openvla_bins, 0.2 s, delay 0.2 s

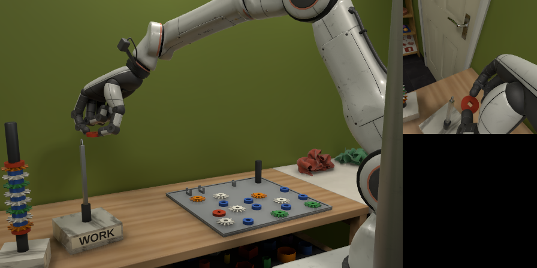R -270 6 1004, -16 98 -13, -88 -8 46, 17, tips 24 39 155, 24 92 156, 9 63 93, -15 60 83, -31 58 75. Base. Camera 448, -1 -98 -19

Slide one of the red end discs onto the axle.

127 128 127 128 128 128 4 128 127 129 127 129 129 128 127 129 129 128 128 128 128 128 128 128 128
